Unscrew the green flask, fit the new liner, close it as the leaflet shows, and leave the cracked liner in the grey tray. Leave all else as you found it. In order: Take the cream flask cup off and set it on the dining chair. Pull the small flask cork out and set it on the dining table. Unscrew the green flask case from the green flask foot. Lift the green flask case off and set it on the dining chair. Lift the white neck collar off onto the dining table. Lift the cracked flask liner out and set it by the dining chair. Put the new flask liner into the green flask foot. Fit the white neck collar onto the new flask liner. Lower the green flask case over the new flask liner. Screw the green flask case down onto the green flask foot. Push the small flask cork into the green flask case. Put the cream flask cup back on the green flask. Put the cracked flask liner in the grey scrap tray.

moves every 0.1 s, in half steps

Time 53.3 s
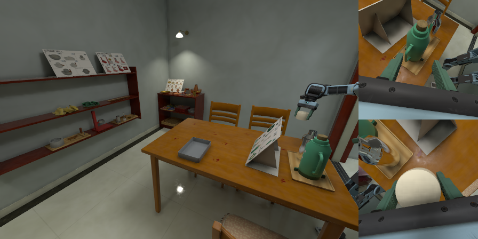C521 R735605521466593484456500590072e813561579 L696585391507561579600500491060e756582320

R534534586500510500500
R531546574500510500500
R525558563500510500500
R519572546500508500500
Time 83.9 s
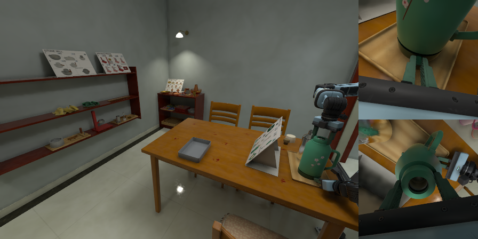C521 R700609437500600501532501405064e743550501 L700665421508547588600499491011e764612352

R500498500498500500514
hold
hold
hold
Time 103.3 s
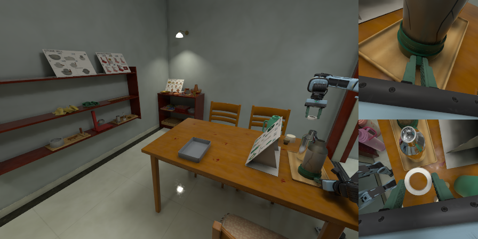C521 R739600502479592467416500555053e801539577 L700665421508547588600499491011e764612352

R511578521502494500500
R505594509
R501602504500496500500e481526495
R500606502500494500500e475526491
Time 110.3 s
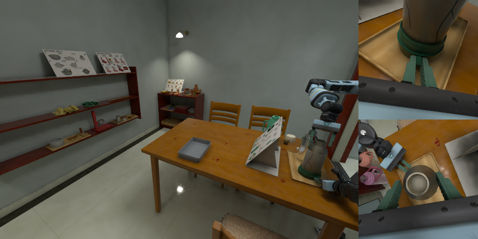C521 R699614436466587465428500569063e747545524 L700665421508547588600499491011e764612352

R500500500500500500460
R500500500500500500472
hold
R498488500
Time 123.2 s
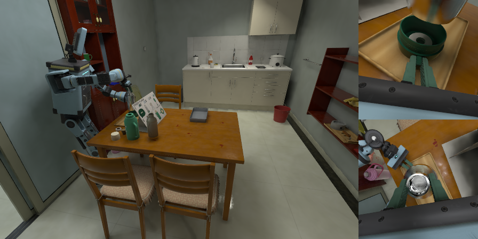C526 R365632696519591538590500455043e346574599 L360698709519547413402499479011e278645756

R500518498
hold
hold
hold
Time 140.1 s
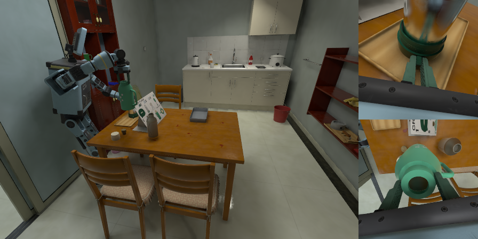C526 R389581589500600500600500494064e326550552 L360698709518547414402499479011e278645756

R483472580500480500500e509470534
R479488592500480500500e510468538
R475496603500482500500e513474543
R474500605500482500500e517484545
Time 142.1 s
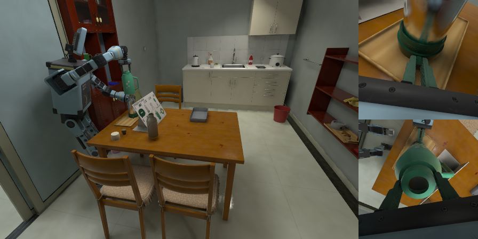C526 R364584695501600499582500558064e334544625 L360698709519547414402499479011e278645756

R502574500e516526487
R500578498
R498582500
R500592500
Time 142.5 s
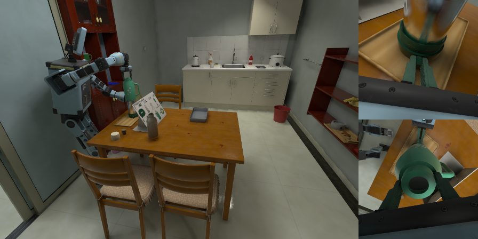C526 R364602695500600500581500558064e338551622 L360698709519547414402499479011e278645756

R502598500e519556495
R500604500e517558497
R498602500e512552498
R500586498
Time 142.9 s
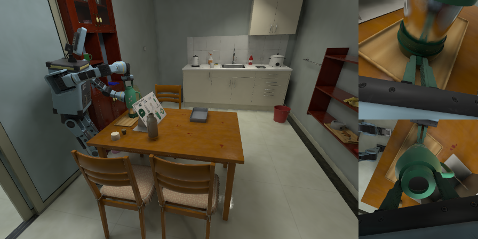C526 R364624695500600500581500558064e341563621 L360698709518547414402499479011e278645756

R500568498
R500546500
R500526502
R500510500
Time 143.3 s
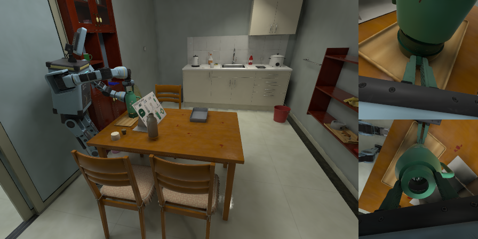C526 R364635695500600500581500558064e342569622 L360698709518547414402499479011e278645756

hold
hold
hold
R502504498
R502508498498500500500
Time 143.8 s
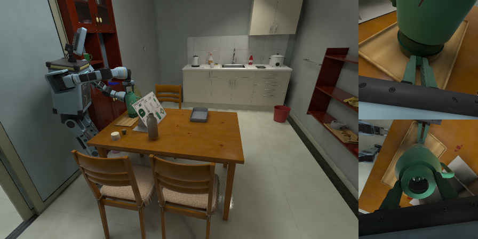C526 R364636695500600500581500558064e342569621 L360698709518547414402499479011e278645756

R500514498
R498516500
R500518502
R500518500
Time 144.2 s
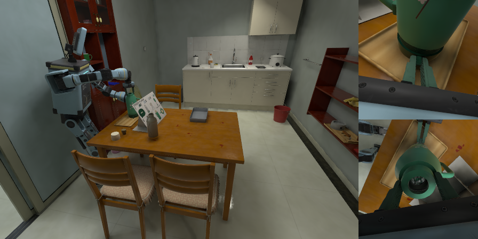C526 R364640695500600500581500558064e342571622 L360698709518547414402499479011e278645756

R500514500
R500510500
hold
R500504498
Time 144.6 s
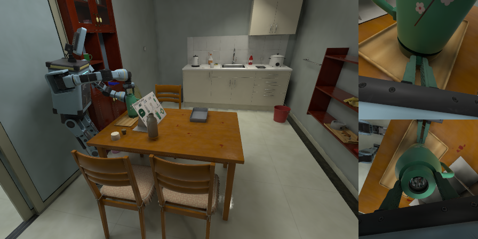C526 R364642695500600499581500558064e342572622 L360698709519547413402499479011e278645756

hold
hold
R500504498500544500500
R500504498500588502500
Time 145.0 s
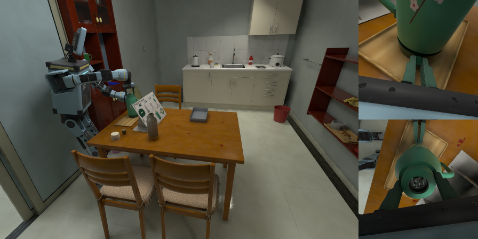C526 R364642695500600499592500539064e342572622 L360698709519547413402500479011e278645756

R500504498500602502500
R500504498500602502500
R500504498500604500500
R500504500500604500500
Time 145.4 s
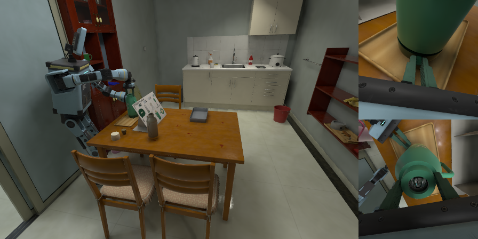C526 R364642695500600499593499463064e342571623 L360698709519546413402500479011e278645756

R500504500502602502500e500488500
R500504498502602502500
R498504500502604500500
R498504500502602500500
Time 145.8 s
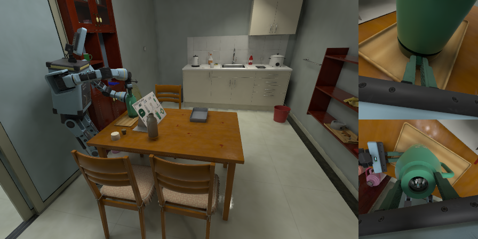C526 R364642694500600499540499408064e341568623 L360698709519546413402500479011e277645756

R500504500502602502500
R500504500502602502500
R498504502502604500500
R498504502502604500500
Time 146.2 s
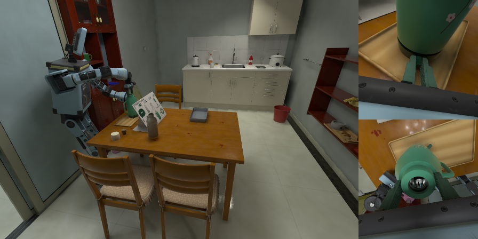C526 R364642694500600499464499407064e341566624 L360698709519546413402500479011e278645756

R500504502502602500500
R500504502502602500500
R500504502502602500500e495482505
R500504502502596500500
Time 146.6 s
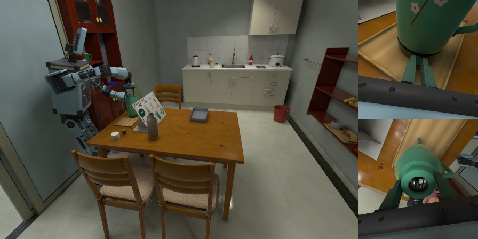C526 R364642694500600500409500458064e340563625 L360698709519546413402500479011e278645756

R500504502500560498500
R500504502502522500514
hold
R500504502500500498500
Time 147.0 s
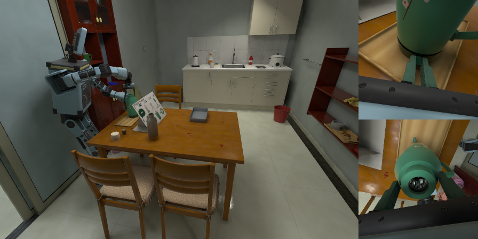C526 R364643694500600501403500475078e340562625 L360698709519546413402500479011e278645756

hold
R500498500500492500500
R500500500500456500500
R500502500500418500500
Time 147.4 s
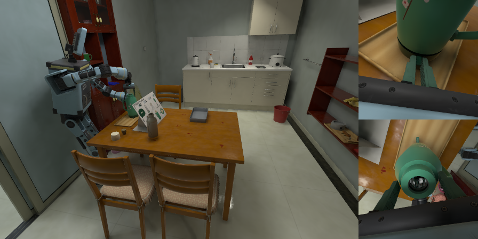C526 R364643695500600500412500453078e340563625 L360698709519546413402500479011e278645756

R500502500500400500500
R500500500500396500500
R500500500500398498500
R500500500500396498500
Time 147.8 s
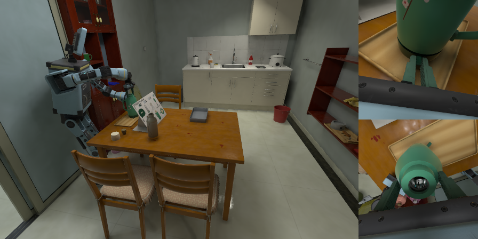C526 R364643695500600500470500404078e341566624 L360698709519546413402500479011e278645756

R500502498500396500500
R500500500500398500500
R500500500500398500500
R500500500500396500500
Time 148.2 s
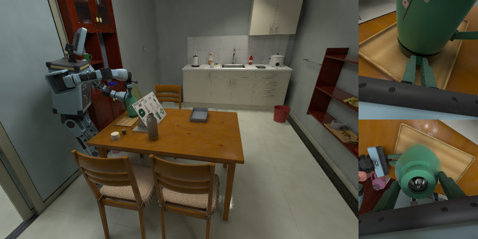C526 R364643695500600500547500412078e342569623 L360698709519546413402500479011e278645756

R500502500500396500500
R498502500500396500500e500504498
R500500500502396500500
R500498500502398500500
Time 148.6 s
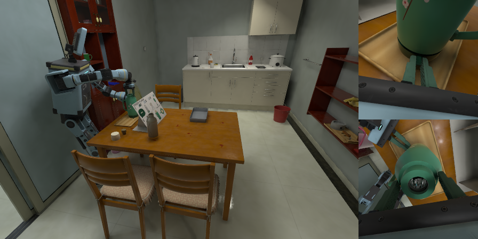C526 R364643695499600500596501471078e342571623 L360698709519546413402500479011e278645756

R500502498500396498500
R500502500500396498500
R500500500500398500500
R500500500500398500500
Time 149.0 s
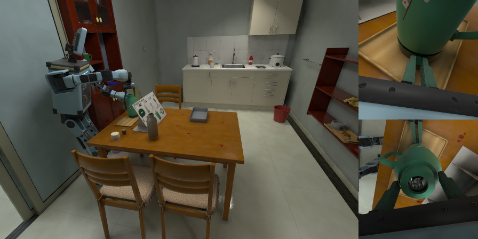C526 R364643694500600500588500548078e342573622 L360698709519546413402500479011e278645756

R500500500500396500500
R500500500500396500500
R500500500500396500500
R500500500500396498500e500500500
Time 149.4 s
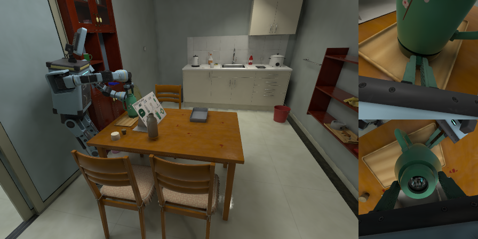C526 R364643694500600500528500596078e342575622 L360698709519546413402500479011e278645756

R500500500500398498500
R500500500500404500500
R500502500500440502500
R500500500500480500500
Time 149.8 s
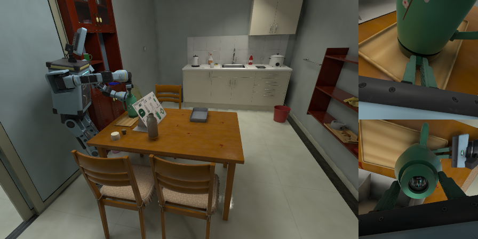C526 R364643695500600500472500596078e342575621 L360698709519546413402500479011e278645756

hold
R500500500500500500466
hold
R500500500
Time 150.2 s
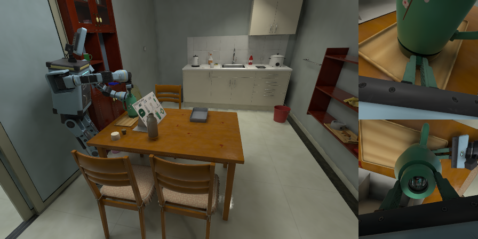C526 R364643695500600500472500596064e342575621 L360698709519546413402500479011e278645756

hold
R500500500500508500500
R500500500500546500500
R500500500500586500500
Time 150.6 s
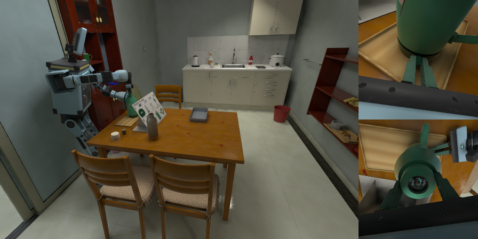C526 R364643695500600500496500600064e342575622 L360698709519546413402500479011e278645756

R500500500500604500500
R500500500500608500500
R500500500500608500500e499488504
R500500500500606502500
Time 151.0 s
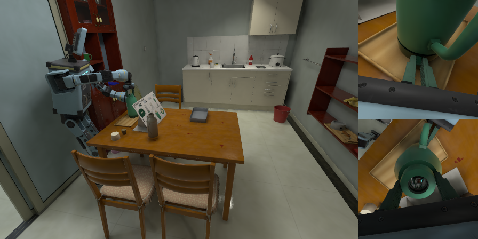C526 R364643694500600499570500571064e342573622 L360698709519546413402499479011e278645756

R500500500500606502500
R498500500500608500500
R498502500500608500500
R500500502500606502500
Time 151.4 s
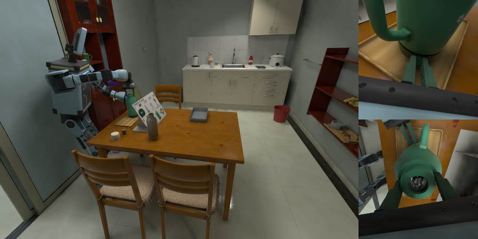C526 R364643694500600499600500498064e342572622 L360698709519546413402499479011e278645756

R500500502500606502500
R500502502502608500500
R500502500502606500500e498488500
R500502500502606502500
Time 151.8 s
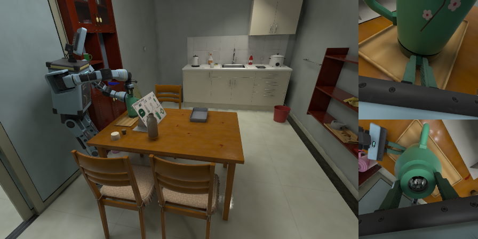C526 R364643694500600499567500425064e342570623 L360698709518547414402499479011e278645756

R500502502502606502500
R500502502502608500500
R500502502502606500500
R502502500502606500500
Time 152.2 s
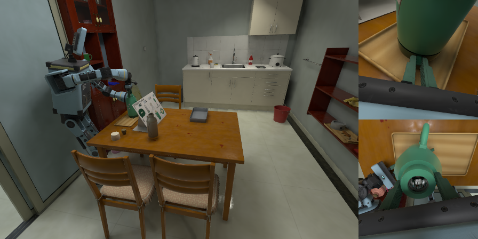C526 R364644694500600499491499400064e341568624 L360698709519547413402499479011e278645756

R502502500502608500500
R502502500502606500500e497484504
R502502500502608500500
R502502500502600500500
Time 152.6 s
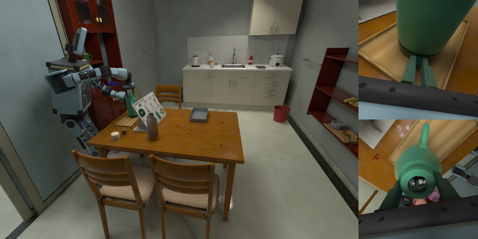C526 R364644695500600500421500438064e340565625 L360698709519547414402499479011e278645756

R502502500502562500500
R502500500500520498514
R500500498500502498500
R502500498
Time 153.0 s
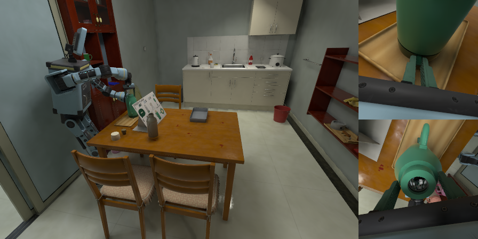C526 R364644694500600500412500453078e340564625 L360698709519546413402500479011e278645756

hold
R500500502500492500500
R498500502500456500500
R500500500500418500500
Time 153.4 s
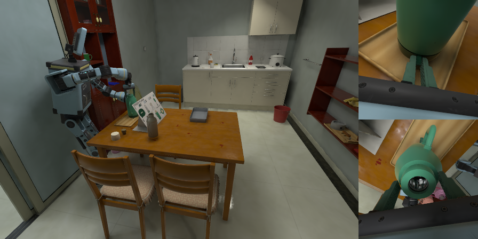C526 R364644695500600500425500434078e340565625 L360698709519546413402500479011e278645756

R500500498500400500500
R500500500500396500500
R500500500500398500500
R500500500500404500500
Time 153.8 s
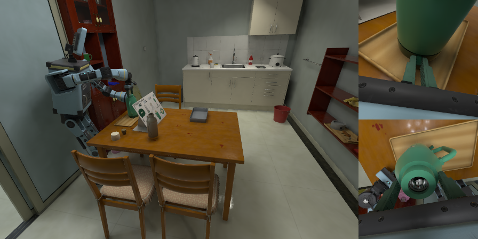C526 R364644695500600500492500400078e341568624 L360698709519546413402500479011e278645756

R500502500500440500500
R500500500502478500500
hold
hold
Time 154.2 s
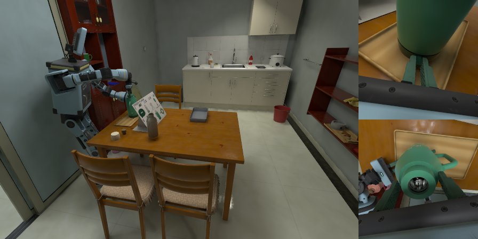C526 R364644695499600501511501401078e342569623 L360698709519546413402500479011e278645756

R500502500500458500500
R500502500500414498500
R500500498500398498500
R498500500500396500500
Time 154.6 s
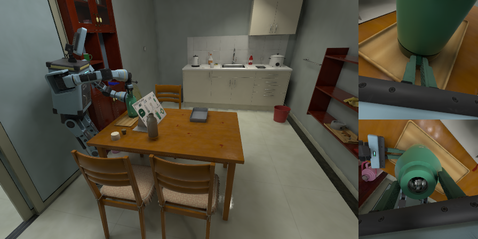C526 R364644694500600500567500425078e342571622 L360698709519546413402500479011e278645756

R500500500500396500500e500502502
R500500500500398500500
R500500500500398498500
R500500500500398498500
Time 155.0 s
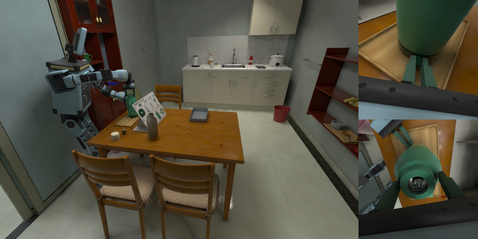C526 R364644695500600500600500494078e342572623 L360698709519546413402500479011e278645756

R500500500500396500500
R500500500500396500500
R500500500500396500500
R500500500500398500500
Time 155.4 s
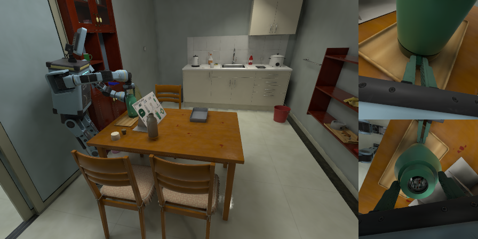C526 R364644694500600499574500567078e342574622 L360698709519546413402500479011e278645756

R500500500500396500500
R500500500500396500500
R500502500500396500500
R500500500500398500500
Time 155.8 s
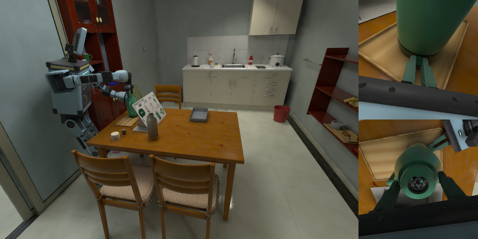C526 R364644695500600499505501600078e342575622 L360698709519546413402500479011e278645756

R500500500500396498500
R500500500500404498500e500498498
R500500498500440500500
hold
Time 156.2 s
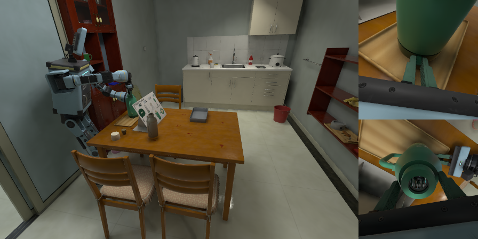C526 R364644694501600500450501587078e343576621 L360698709519546413402500479011e278645756

R500500500
R500500500500500500466
hold
R500500500
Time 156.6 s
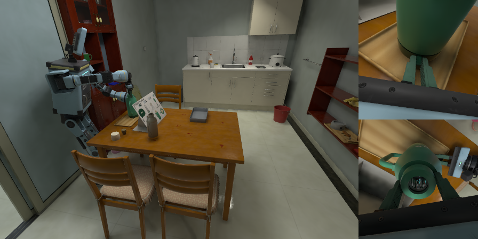C526 R364644695501600500450500587064e343576621 L360698709519546413402500479011e278645756

hold
R500500500500508500500
R500500500500546500500
R500500500500586500500
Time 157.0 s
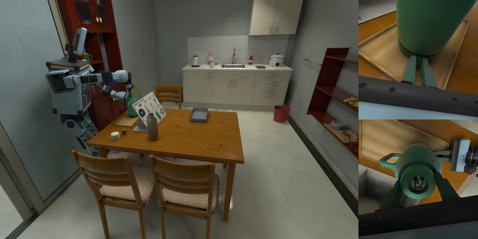C526 R364644695501600500473500596064e342576621 L360698709519546413402500479011e278645756

R500502500500604500500
R500502500500608502500
R500502500500608502500
R500502500500606500500e500490502
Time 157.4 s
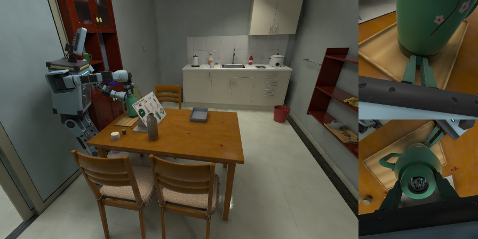C526 R364644694500600499552500586064e342575622 L360698709519546413402499479011e278645756

R500502500500606500500
R500502500500606500500
R500502500500606500500
R500502500502606500500
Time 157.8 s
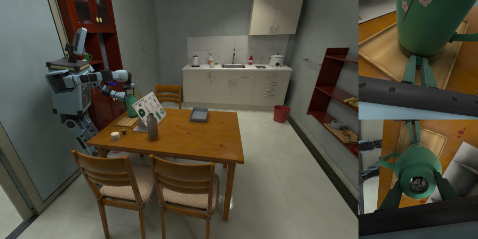C526 R364644694500600499598500521064e342573622 L360698709519546413402499479011e278645756

R500502500502606502500
R500502500500606502500
R500502502500608502500e497488504
R500502502500606502500
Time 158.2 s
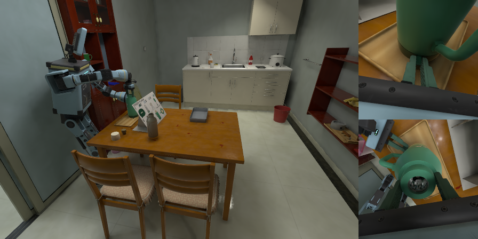C526 R364644694500600499582500443064e342571623 L360698709519546413402499479011e278645756

R500502500500608502500
R500502500502608500500
R500502500502606500500
R500502502502606502500
